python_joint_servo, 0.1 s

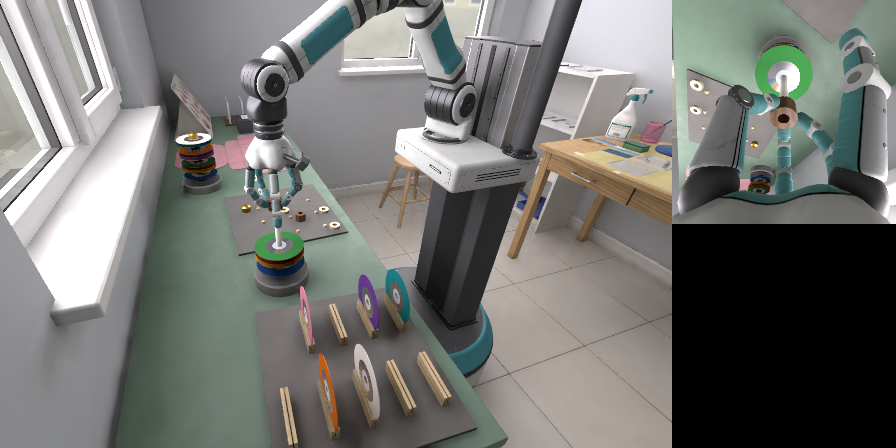R joints -18 32 89 -1 60 44, 621 182 234, 0 -1 -100, 90 -43 1, 29, tips 0 -22 145, 90 -29 145, 13 18 146, -13 19 146, -89 -29 145. Torso joints 650. Base. Camera 720 864 606, -29 -79 -54, -94 33 2
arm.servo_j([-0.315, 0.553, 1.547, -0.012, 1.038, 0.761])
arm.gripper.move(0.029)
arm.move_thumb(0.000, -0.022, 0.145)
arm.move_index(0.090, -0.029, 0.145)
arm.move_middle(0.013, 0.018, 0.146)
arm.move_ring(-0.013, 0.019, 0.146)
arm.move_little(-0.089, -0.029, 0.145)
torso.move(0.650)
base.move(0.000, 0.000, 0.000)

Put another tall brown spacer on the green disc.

arm.servo_j([-0.317, 0.569, 1.562, -0.011, 1.007, 0.763])
arm.gripper.move(0.014)
arm.move_thumb(0.000, -0.015, 0.142)
arm.move_middle(0.010, 0.014, 0.144)
arm.move_ring(-0.010, 0.013, 0.143)
